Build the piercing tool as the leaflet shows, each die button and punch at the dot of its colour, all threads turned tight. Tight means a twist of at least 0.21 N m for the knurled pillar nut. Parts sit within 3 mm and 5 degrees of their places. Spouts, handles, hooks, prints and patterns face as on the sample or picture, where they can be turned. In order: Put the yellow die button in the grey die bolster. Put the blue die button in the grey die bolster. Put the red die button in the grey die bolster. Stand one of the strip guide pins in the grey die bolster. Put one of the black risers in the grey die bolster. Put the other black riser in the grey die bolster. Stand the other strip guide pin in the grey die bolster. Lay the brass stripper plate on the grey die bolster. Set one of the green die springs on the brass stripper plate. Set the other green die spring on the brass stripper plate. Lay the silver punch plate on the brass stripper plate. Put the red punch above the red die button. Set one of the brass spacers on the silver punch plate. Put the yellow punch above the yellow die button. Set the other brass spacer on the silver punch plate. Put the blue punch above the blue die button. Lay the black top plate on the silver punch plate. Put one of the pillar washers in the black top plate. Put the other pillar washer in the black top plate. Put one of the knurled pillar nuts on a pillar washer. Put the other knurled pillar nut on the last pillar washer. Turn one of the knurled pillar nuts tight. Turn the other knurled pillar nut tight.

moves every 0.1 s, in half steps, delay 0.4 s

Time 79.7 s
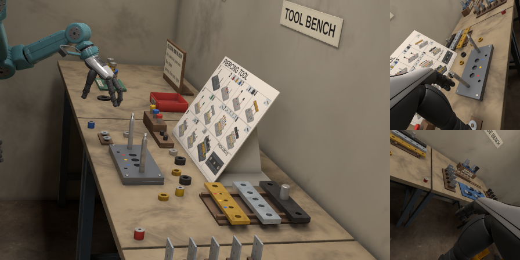C518 R401620550500600500593500463096t515488623i521606624m504606625e329618533 L444632720500600500407500537096t515512623i521394624m504394625e358614737

hold
R500494500 L500494500e497488506
R500478500e499482507 L500480500e493466517
R500462500e498468510 L500464500e493446522
R498456501e498460510 L498454501e493438522
R500456500e498460510 L500454500e494440519
R500466500e497466511 L500466500e495446516
R500482500e496480509 L500482500e496464514
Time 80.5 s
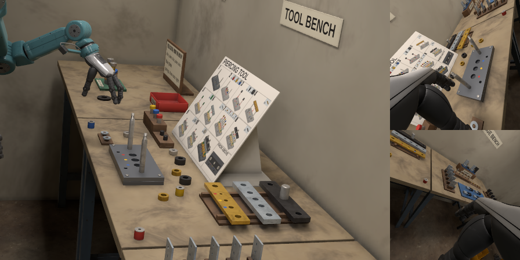C518 R401616550500600500593500463096t515488623i521606624m504606625e329617534 L444628720500600500407500537096t515512623i521394624m504394625e358611738

Re498496505 Le498484508
hold
hold
hold
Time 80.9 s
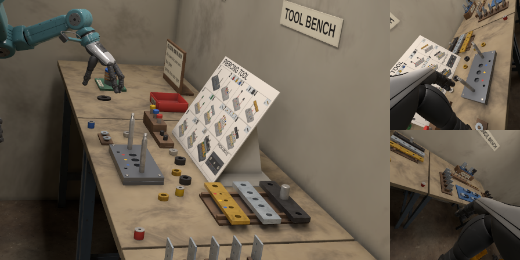C518 R401608550500600500593500463096t515488623i521606624m504606625e329608536 L444620720500600500407500537096t515512623i521394624m504394625e357598743

hold
B502502502
B507508508
R503500501 B514517516
B521526524
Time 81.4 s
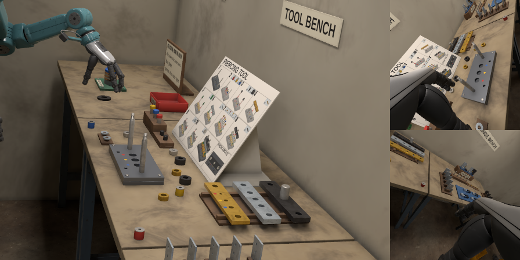C518 R401608550500600500593500463096t515488623i521606624m504606625e329608537 L444620720500600500407500537096t515512623i521394624m504394625e356597744

B526534531
B531540538
B535545542
B537548545
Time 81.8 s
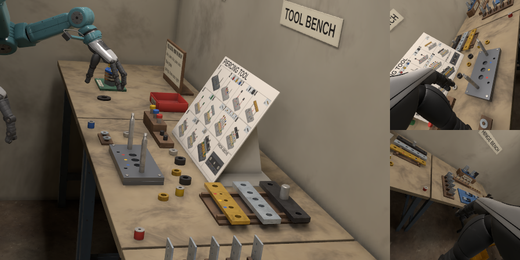C518 R409608556500600500594500467096t515488623i521606624m504606625e335608539 L446619727500600500406500533096t515512623i521394624m504394625e358597747

B538550547
B539552549
B539551548
B537549546
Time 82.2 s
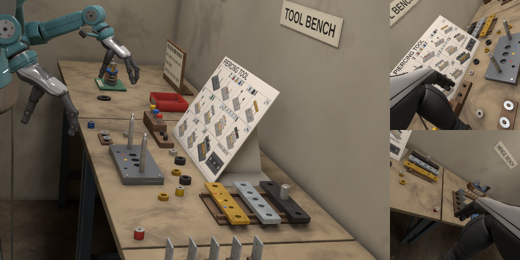C518 R438608578500600500598500478096t515488623i521606624m504606625e365608552 L454620753500600500402500522096t515512623i521394624m504394625e364597761

B535545542
B531539537
L499498498 B526533532
B521526525
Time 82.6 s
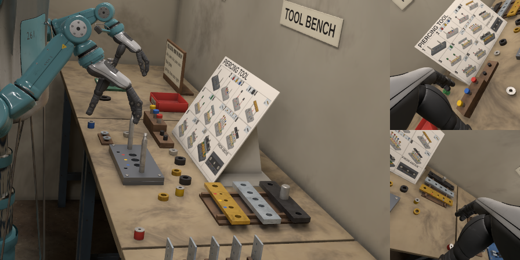C518 R470608611500600500600500493096t515488623i521606624m504606625e401608574 L460620786500600500400500507096t515512623i521394624m504394625e369597780

B515518518
B508510510
hold
hold
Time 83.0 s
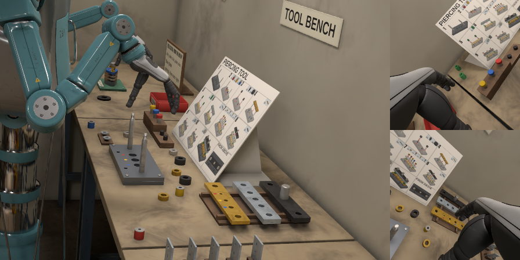C518 R490608639500600500600500504096t515488623i521606624m504606625e427608595 L461620811500600500400500496096t515512623i521394624m504394625e371597796

hold
hold
hold
hold
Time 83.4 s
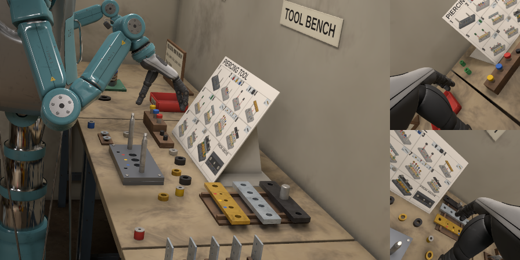C518 R494608645500600500600500507096t515488623i521606624m504606625e435608602 L460620817500600500400500494096t515512623i521394624m504394625e371597801

hold
hold
hold
Li501500500m501500500
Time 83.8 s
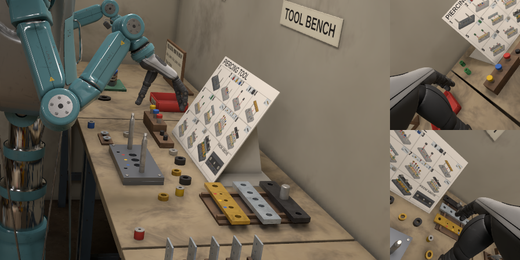C518 R494608645500600500600500507096t515488623i521606624m504606625e434608602 L460620817500600500400500494096t515512623i521394624m504394625e371597801

Li502500500
Li502500500m502500500
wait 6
Ri501500500m501500500
Ri502500500
Ri502500500m502500500
hold
hold
hold
hold
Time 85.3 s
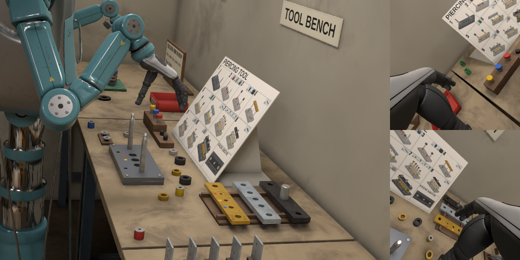C518 R494608645500600500600500507096t515488623i523605624m505606625e434608602 L460620817500600500400500494096t515512623i523394624m506394625e371597801

R508514498500494500500t500502501i501495501m500498500
R515528494500488500500t500507501i501489501m500492500
R522542491500478500500t500512501i500486501m500488500
R527548490500468500500t500513501i500488500m500488500
R528552492500464500500i500489500m500488500
R528554489502464499500t500505499i500489500m500488500
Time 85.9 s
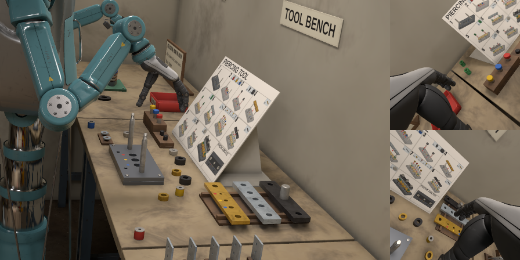C518 R495610644500600500600500510096t515489623i524602625m506605625e434608601 L460620817500600500400500494096t515512623i523394624m506394625e371596801

R528556489502464499500t500503498i500489500m500488500
R528556489500464500500t500508499i500489500m500488500
R528556492500464500500t500510500i500495500m500489500
R526554493502464499500t500511500i500495500m500495500
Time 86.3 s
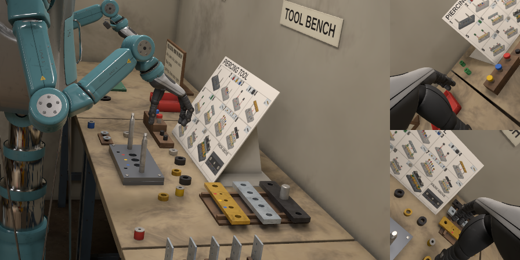C518 R501620643500600500595500532069t515503626i524586626m506590625e429607596 L460620817500600500400500494096t515512623i523394624m506394625e371597801

R525554491501462497500t500511500m500496500
R525556491499462498500t500502500i500496500
R525558491500464500500t499500500i500499500
R524556494500464500500t500503500
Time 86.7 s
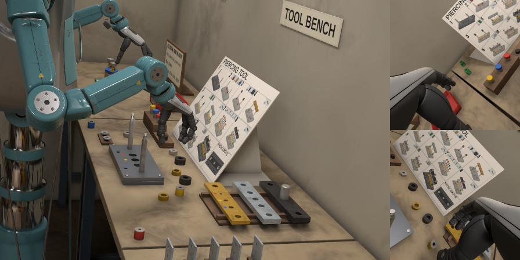C518 R507632641499600500583500556048t515512625i524575626m506575625e428605592 L460620817500600500400500494096t515512623i523394624m506394625e371597801

R521554493500464500500t500506499i500498499m500498499
R520550494499468498500t500502500i500501500m501500500
R515544494499480498500t500501500i500501500
R512536496500490500500m500501500
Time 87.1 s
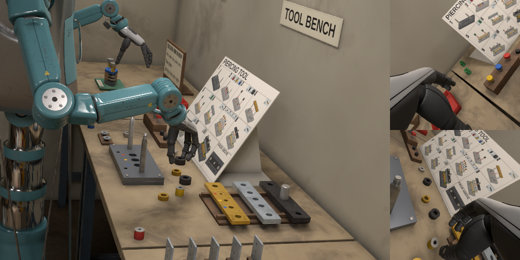C518 R512644639500600500564500576040t515517625i524571626m506573625e432603591 L460620817500600500400500494096t515512623i523394624m506394625e371597801

R505522497t500501500
hold
R500500500
hold
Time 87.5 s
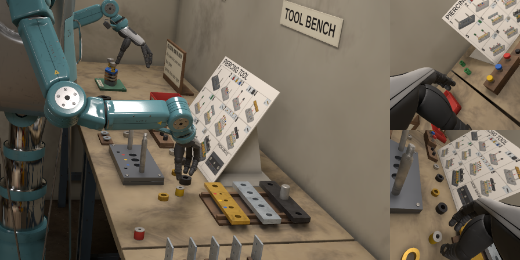C518 R516655638500600500549500587037t515520624i524572625m507572625e439602595 L460620817500600500400500494096t515512623i523394624m506394625e371597801

R501502502
R497514506
R492526511t500503500i500497500m500498500
R491534514t500505500i500495500m500496500
R495538512t500505500i500495500m500496500
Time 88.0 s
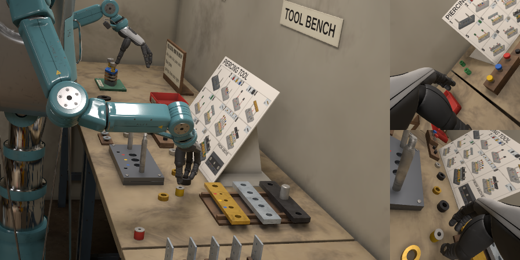C518 R516656638500600500548500588036t515521624i524572625m506573625e440602596 L460620817500600500400500494096t515512623i523394624m506394625e371596801

R495534507t500504500i500495500m500496500
R496526502t500504500i500495500m500496500
R498516501t500504500i500495500m500496500
R500506500t500504500i500495500m500496500
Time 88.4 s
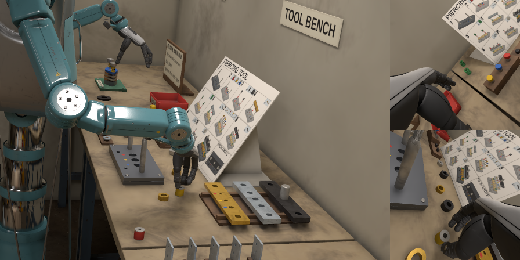C518 R515662640500600500548500588030t515524624i524569625m506570625e439603598 L460620817500600500400500494096t515512623i523394624m506394625e371597801

Rt500499500i500494500m500496500
Rt500499500i500500499m500496501
Rm500496500
Rm500495500
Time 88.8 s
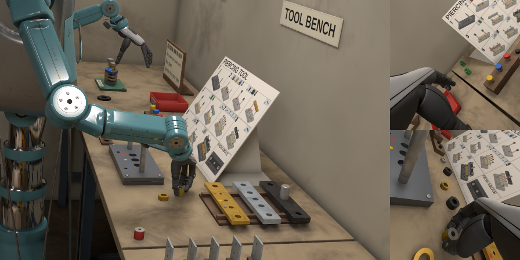C518 R515667641500600500548500588021t515528625i524563626m506565625e439605600 L460620817500600500400500494096t515512623i523394624m506394625e371597801

Rt500504499i500498500m500499499
Rt501509498i499496500m500498499
Rt501510498 L499500498t500498501i500506501m500503500
Ri499496499m500496498 L494504489500506500500t500492501i500511501m500508500
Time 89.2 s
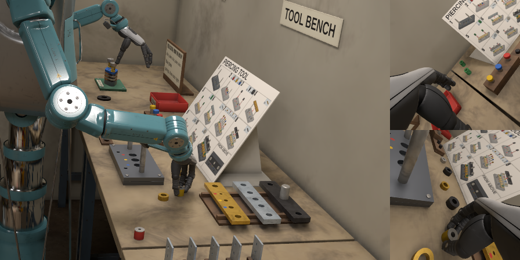C518 R515667641500600500548500588020t515527625i524562625m506561626e439605600 L460620817500600500400500494096t515512623i523394624m506394625e371597801

Rt500509498i499495499 L489508479500512500500t500488501i501514501m500512500
L485510472500522500500t500487501i501512500m500512500
R500498504 L483510468500532500500i500511500m500512500
R503486519 L483510468500536500500i500511500m500512500
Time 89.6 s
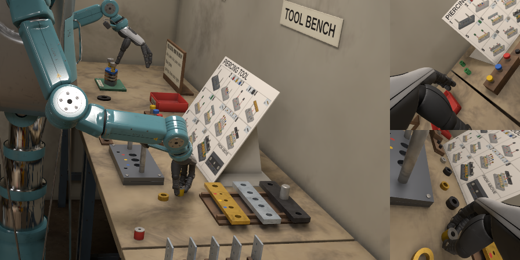C518 R515667640500600500548500588017t515529624i524562626m506561625e439605600 L460620816500600500400500494096t515511623i523399625m506396625e371597801

R504470537 L485512467500536500500t500497498i500511500m500512500
R501460563 L483514468500538500500t500493499i500511500m500512500
R494456587i499495498 L483514468498538501500t500490500i500505500m500511500
R479458597t501511497m500495498 L484514470498536501500t500489500i500505500m500505500
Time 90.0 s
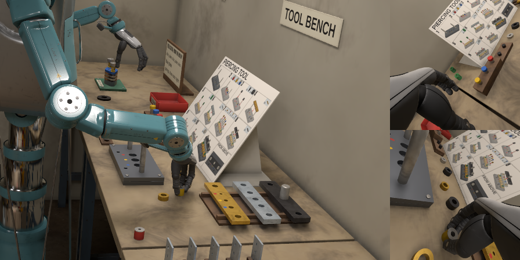C518 R515666641500600500548500588017t515529624i524561626m506561625e439605600 L457622810500600500401500513069t515496626i524415626m506411625e368596799

R466462597t502512497i499494498 L484514470500536500500t500489500m500504500
R448472591t502513497m499494498 L483516468500538500500t500499500i500503500
R434480585e468526529 L483516468498538501500t500496499i500504499m500505499
R419492574 L484516470498536501500t500497500i500499500m501500500
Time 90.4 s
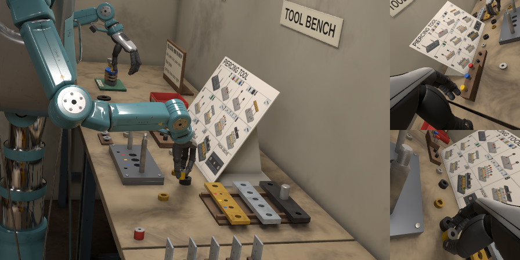C518 R514658656500600500548500588017t514529624i524561625m506561625e440606604 L454625803500600500408500539048t515489625i524425626m506426625e366594800

R410502561 L484516470500536500500i500501500m500501500
R405514543 L484516470500538500500t500492499i499502499m500502499
R409522525 L484518470500538500500t500499500i500499500m500499500
R434526512 L487518471500536500500
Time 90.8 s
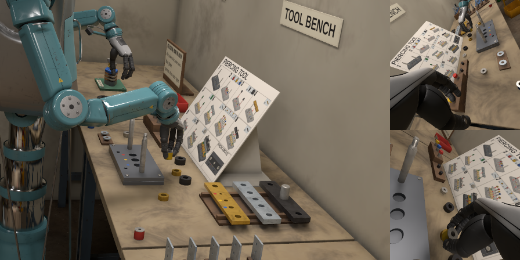C518 R502653675500600500548500588016t515530624i524561625m506560625e437610609 L450628796500600500422500563037t515482624i524430625m506429625e365592801

R462526504 L486518469500536500500
R483516502 L485518472500536500500t500501500
R496506500 L485520472500538500500
L485522472498538501500
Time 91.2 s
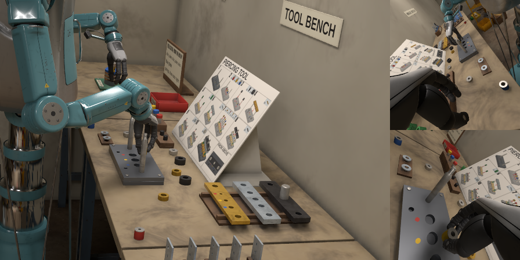C518 R482656683500600500548500588016t515530624i524561625m506560625e424615611 L447632790500600500443500582032t515477624i523430625m506429625e366591803

L485522472500536500500
L488522473500536500500
L486522473500538500500
L486522473500538500500
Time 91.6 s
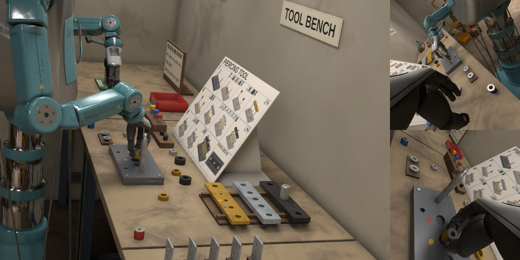C518 R479659683500600500548500588016t515530624i524561625m506560625e420616610 L444636783500600500468500595036t515479624i524428625m506428625e368590805

L486524473500536500500
Rt501512497i499493498 L489524474500536500500
L487526475500536500500
L488528477500536500500
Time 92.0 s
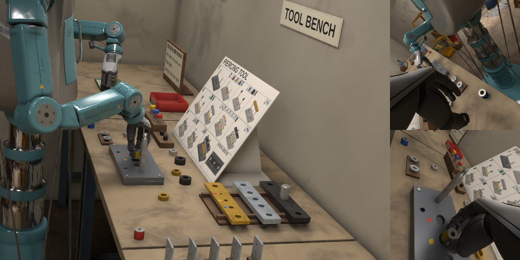C518 R479659683500600500548500588016t515530624i524561625m506560625e420616610 L441641777500600500495500600036t515479624i524428625m507428625e373589808

L488528477498536501500e528518494
L488528477500536500500
L490530476500532500500
L489532479500522500500
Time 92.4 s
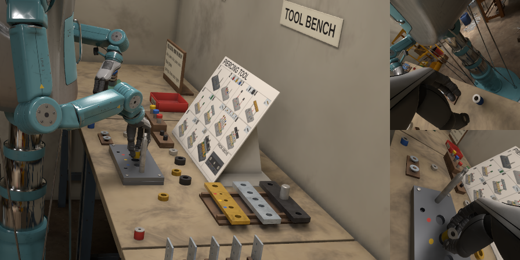C518 R479659683500600500548500588016t515530624i524561626m506560625e420616610 L438646772500600500522500598036t515479624i524428625m507428625e378590810

L491532482500510500500
L493520488500504500500
hold
hold
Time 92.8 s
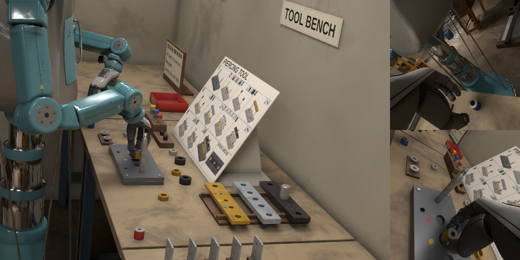C518 R479659683500600500548500588016t515530624i524561626m506560625e420616610 L436653767500600500545500589036t515479624i524428625m507428625e384594808

hold
R499504498504500503500
R498508496506502503500
R498508496505502502500
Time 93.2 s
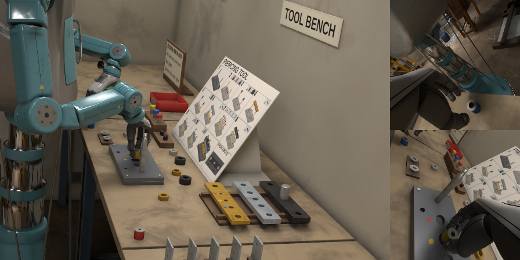C518 R479659683500600500548500588016t515530624i524561626m506560625e420616610 L435656765500600500548500588036t515479624i524428625m507428625e385596807

R500506500503506501500
R503504501500516500500
R503504501500528500500
R501502502500534500500
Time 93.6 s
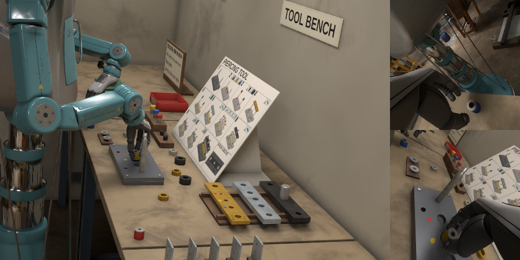C518 R479660683498600503549498587016t515530624i524561626m506560625e419616609 L435656765500600500548500588036t515479624i524428625m507428625e385596807

R500502500500536500500i499492497m501495498
R502504499500538500500
R500504500499538498500
R497504499499538498500e463506533
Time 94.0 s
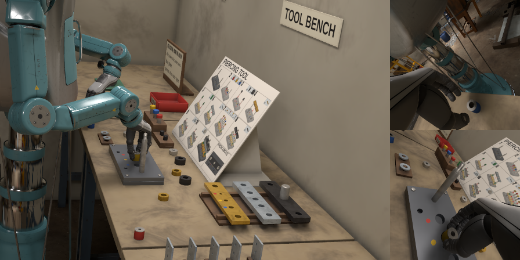C518 R479661683498600504561498579016t515530624i524561626m506560625e416617611 L435656765500600500548500588036t515479624i524428625m507428625e385596807

R497504499500536500500e474504523
R497504499500536500500e483502518
R497504499498534501500e486502516
R497502499500522500500
